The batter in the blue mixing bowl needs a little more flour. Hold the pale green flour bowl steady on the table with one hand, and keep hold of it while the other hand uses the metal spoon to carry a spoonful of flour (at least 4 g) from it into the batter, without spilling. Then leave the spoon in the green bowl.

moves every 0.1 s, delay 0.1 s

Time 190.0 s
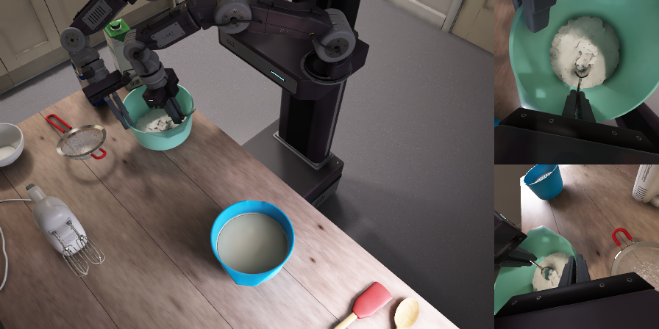C554 R416738456544576452417514446005e436661521 L450742467526596494532497595007e492655480

L493499503499503504500
L489500504500503506500
L488503505501502508500
L488504505502501508500
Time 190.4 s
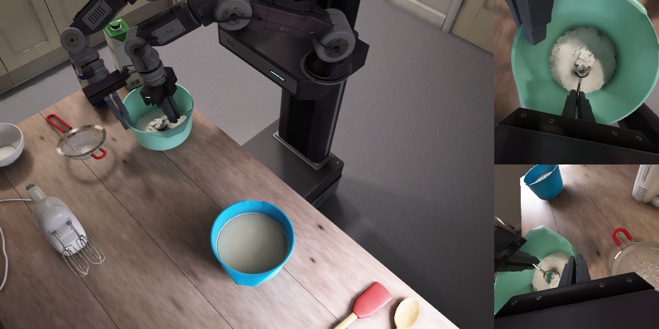C554 R416738456544576452417514446005e436661521 L447743468520598493535500594007e493654481

L488505505503500509500
L489506505504500511500
L490505504505500512500
L492502503505500513500
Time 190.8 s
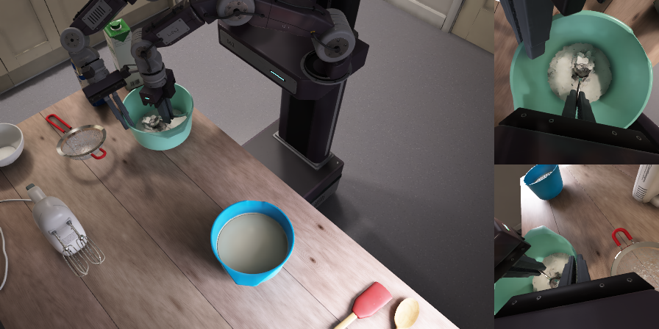C554 R416738456544576452417514446006e436661521 L441745470506600498536500593007e494651481

L495496502505500512500
L498489501504500511500
L499484501504500511500
L500481501505500511500
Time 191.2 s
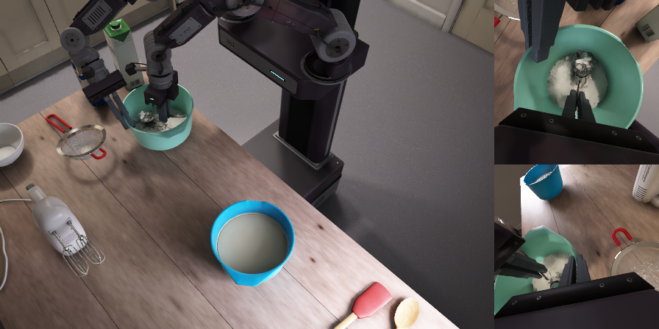C554 R416738456544576452417514446006e436661521 L439742471486599505535501594007e501641478

L501479501506500512500
L502478500506500513500
L505481499506500514500
L506485498505500514500
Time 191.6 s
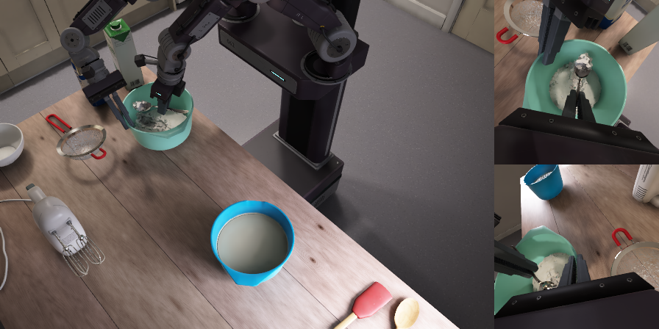C554 R416738456544576452417514446005e436661521 L439735471470595512535500594007e508633477

L507488498505500513500
L507490498505500512500
L506491498504500511500
L505492498504500510500
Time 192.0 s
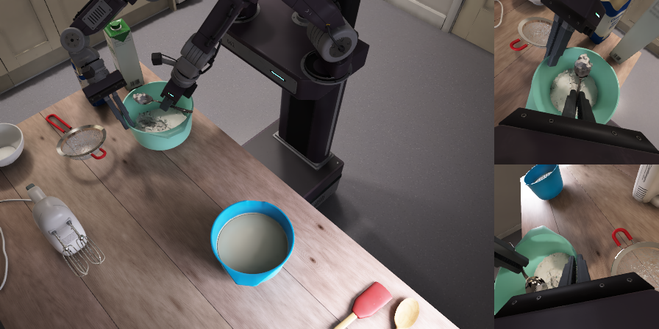C554 R417738456544576452417514446006e436661521 L442730470451585518535500594007e517626474

L504491499504501511500
L504491499504501511500
L503493499503500509500
L502494499502500506500
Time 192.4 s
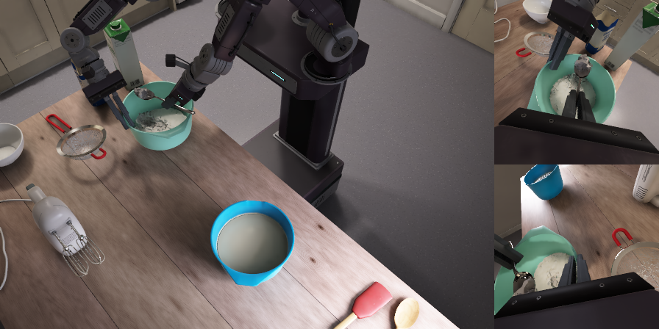C554 R417738456544576452417514446006e436661521 L443727469441577522535500594007e520625472

L501496500501500503500
hold
hold
hold
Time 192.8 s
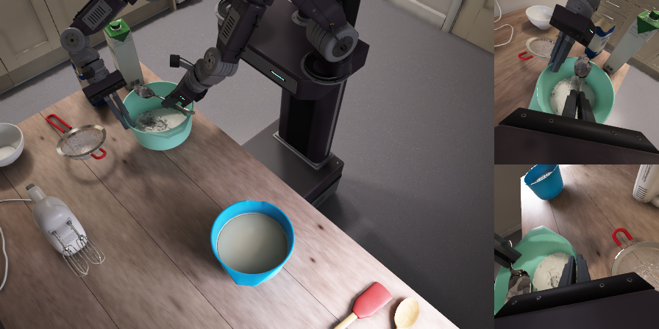C554 R417738456544576452417514446006e436661521 L443726469438575523535500594007e521625471

hold
L503499500500501499500
L504499498499503497500
L505498496498504494500
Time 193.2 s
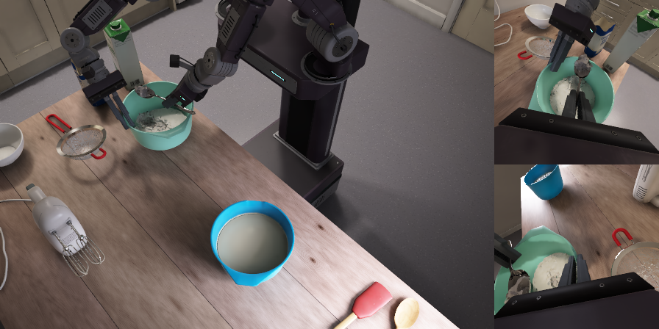C554 R417738456544576452417514446006e436661521 L443726469439576524536500593007e521625471

L507497495496505491500
L508496494495507490500
L508496493494508488500
L509497492493509486500
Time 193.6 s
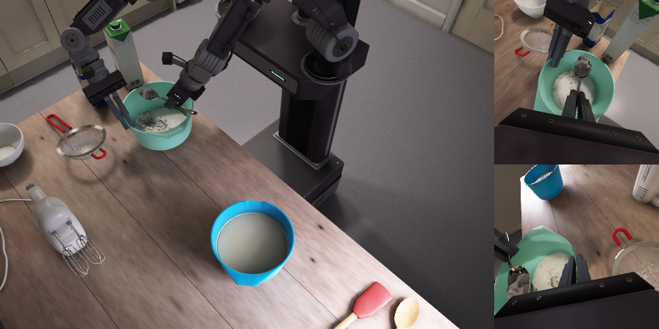C554 R417738456544576452417514446006e436661521 L446725466454586524546499589007e521625471

L509497491491511484500
L508498491489512483500
L508498492487512482500
L507499494486512482500
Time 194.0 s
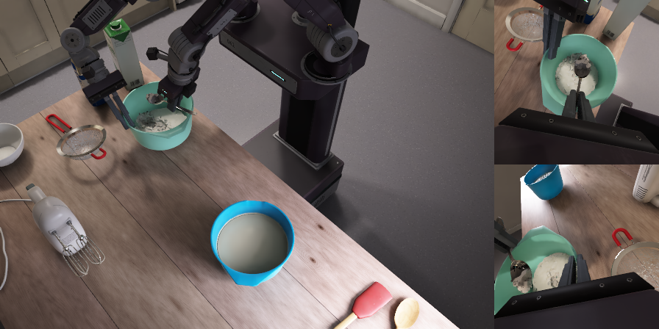C554 R417738456544576452417514446006e436661521 L449724463477596518558499581007e517627472

L506500495485512482500
L505502496484512482500
L503504498483511483500
L502510500482508483500
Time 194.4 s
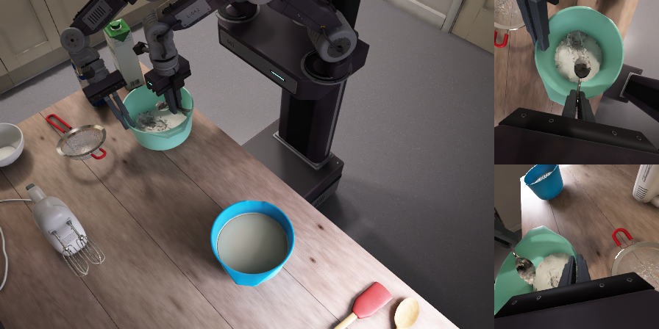C554 R417738456544576452417514446006e436661521 L451725460508600494572499569007e505636478

L502515501483505485500
L501519502487503488500
L501520502491501492500
L500520502
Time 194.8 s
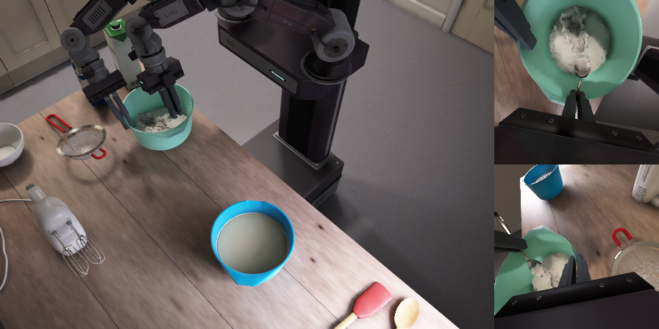C554 R417738456544576452417514446006e436661521 L451731461524594475575498566007e496647483

L499519503500501501500
L496515506504501504500
L494512509507500506500
L492509511509500508500
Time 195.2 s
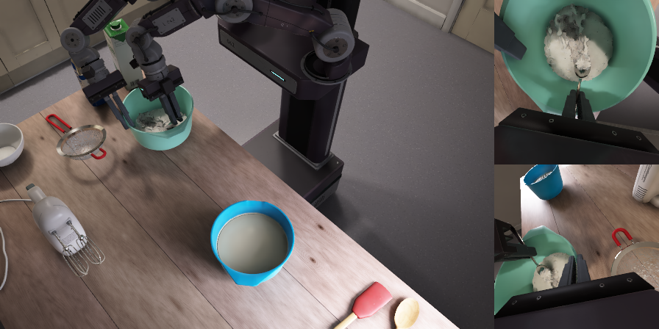C554 R417738456544576452417514446006e436661521 L450739463523594476576499566007e494652484

L491508512510500508500
L491506512509500508500
L491506512509500508500
L491506511509500508500
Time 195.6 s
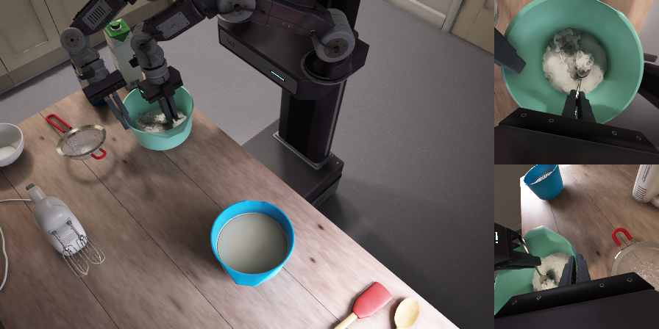C554 R416738456544576452417514446006e436661521 L445743467512599488576499565007e495649483

L492505510509500508500
L494503509510500508500
L495499507510500509500
L497493504510500509500
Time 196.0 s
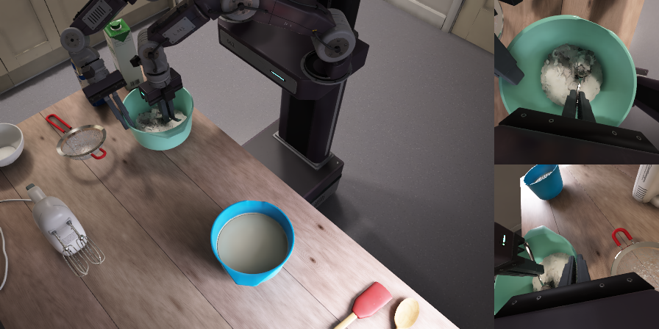C554 R416738456544576452417514446005e436661521 L442745472500600502576498565007e497647480

L499487503510500508500
L500482502511500509500
L501479500512500510500
L503479499513500511500
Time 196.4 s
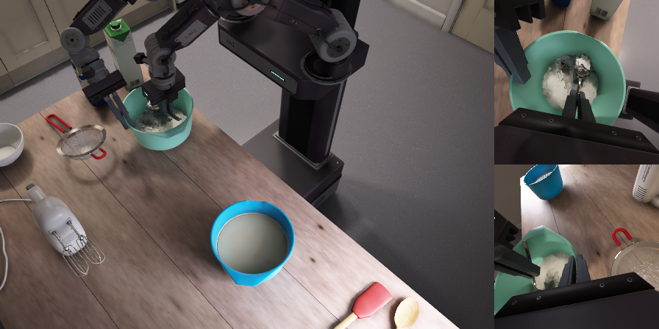C554 R416738456544576452417514446006e436661521 L441739473487598517576499565007e502641476

L505479497515500512500
L506481495516500513500
L506483493516500513500
L506484494515500513500
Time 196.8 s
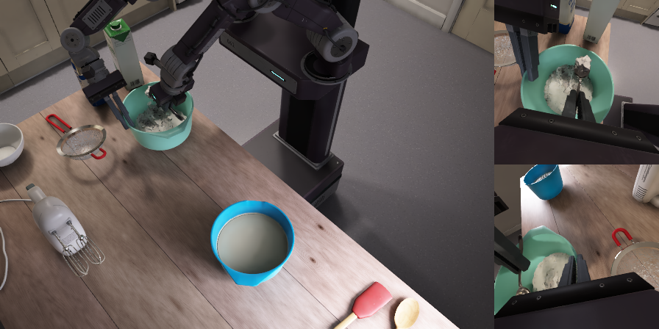C554 R417738456544576452417514446005e436661521 L442731471470588537576499565007e510634469

L506485495514500513500
L505489496512500510500
L503492498508500507500
L501495500504501504500
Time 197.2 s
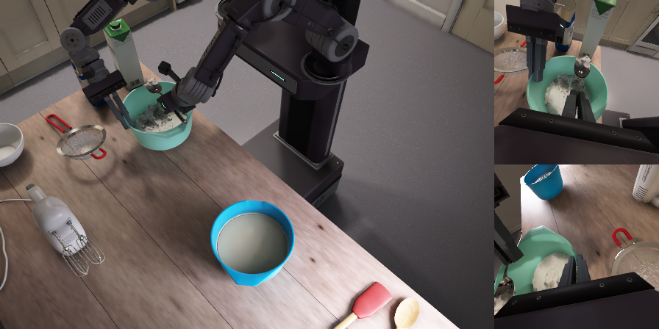C554 R417738456544576452417514446006e436661521 L444726469456573552576499565007e514634461

L501498500
hold
hold
hold
